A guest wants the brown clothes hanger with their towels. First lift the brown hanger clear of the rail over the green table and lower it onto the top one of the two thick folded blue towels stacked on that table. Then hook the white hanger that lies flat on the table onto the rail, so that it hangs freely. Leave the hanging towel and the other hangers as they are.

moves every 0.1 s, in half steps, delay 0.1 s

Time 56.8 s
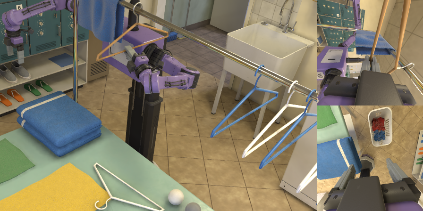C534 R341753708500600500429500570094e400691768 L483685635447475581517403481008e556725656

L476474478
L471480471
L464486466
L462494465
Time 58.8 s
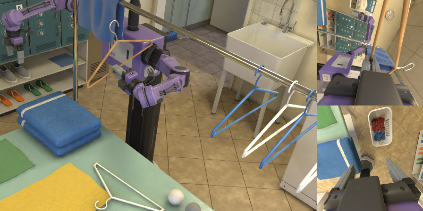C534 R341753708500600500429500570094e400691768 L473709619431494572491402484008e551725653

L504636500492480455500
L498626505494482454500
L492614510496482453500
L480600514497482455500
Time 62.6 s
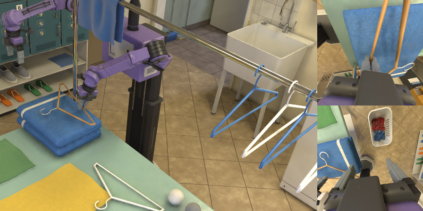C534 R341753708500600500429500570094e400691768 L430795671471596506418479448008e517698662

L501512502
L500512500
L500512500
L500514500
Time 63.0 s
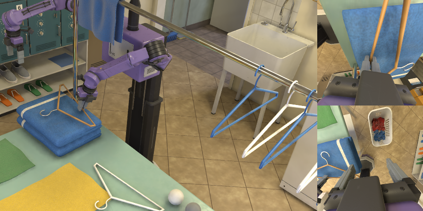C534 R341753708500600500429500570094e400691768 L431797672471596506418479447008e516698661

L500514500
L500514500
L500514500
L500514500
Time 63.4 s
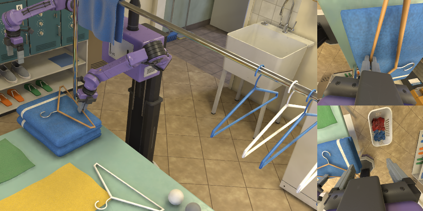C534 R341753708500600500429500570094e400691768 L431799671472596506418479447008e515699661

L500498500
hold
hold
L498494501
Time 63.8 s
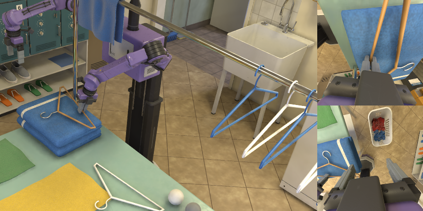C534 R342753708500600500429500570094e400691768 L431800672472596506418479447008e514699661

hold
hold
L497496499500500500514
L497496497
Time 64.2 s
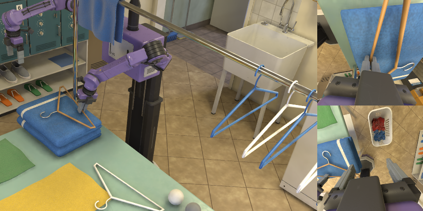C534 R341753708500600500429500570094e400691768 L430799672471596506418479448010e515698662

hold
hold
hold
hold
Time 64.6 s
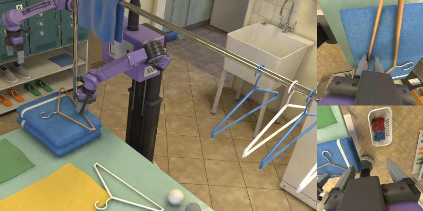C534 R341753708500600500429500570094e400691768 L430799671472596506418479448022e514698661

hold
L504488498
L506476499
L510460498
L514452498
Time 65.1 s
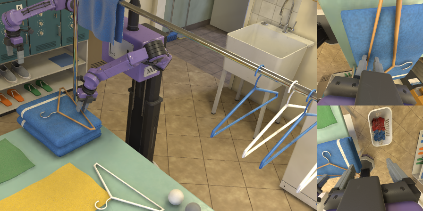C534 R341753708500600500429500570094e400691768 L431796671471596506418479447022e517697662

L516438497e544486504
L520430491502500499513
L531446466506498499500
L547472436508496498500
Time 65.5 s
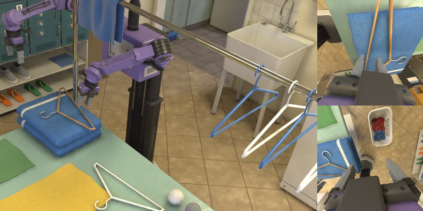C534 R341753708500600500429500570094e399691768 L434786669471596507418479447035e525695662

L566492405506492495500e575532481
L578496387501490488500e570530485
L586496376494488483500e557522494
L588498375489488476500e538510500
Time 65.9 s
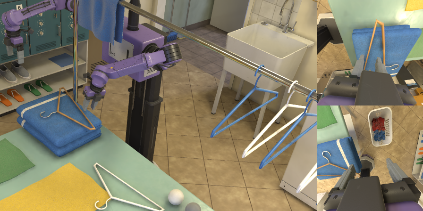C534 R342753708500600500429500570094e399691768 L445784653475597508420484443035e536700660

L587508374485486472500e517502503
L584520373481486469500e496498500
L580540373480484465500e476500496
L575556372480484465500e458504491
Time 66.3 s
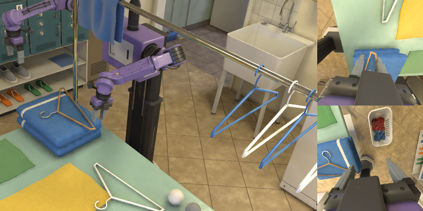C534 R341753708500600500429500570094e400691768 L459787632490599498422491438035e538701660

L570572379480484465500e447514485
L565582384479484468500e441524481
L564588391480484472500e441534477
L565592393481484474500e443544476
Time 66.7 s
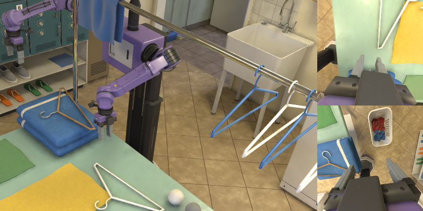C534 R341753708500600500429500570094e400691768 L470799613509599488427498431035e529704657

L567588394480486476500e447550476
L569586393480486476500e448558478
L566578399481486478500e453562480
L561572408483486482500
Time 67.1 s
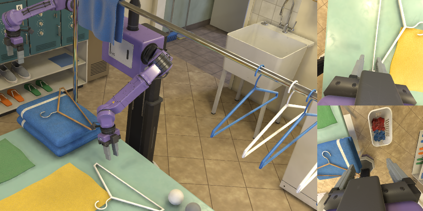C534 R341753708500600500429500570094e400691768 L482813596523595480433501425035e521713653

L547560430484488485500
L534548449489492490500
L516530473492496493500
hold
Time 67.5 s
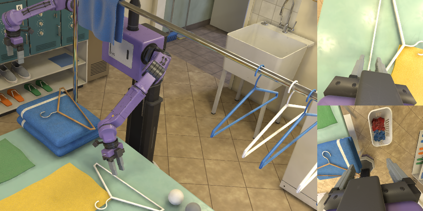C534 R341753708500600500429500570094e400691768 L488822586532592476438501422035e516722651

hold
L500500500498500501500
L500500500
hold
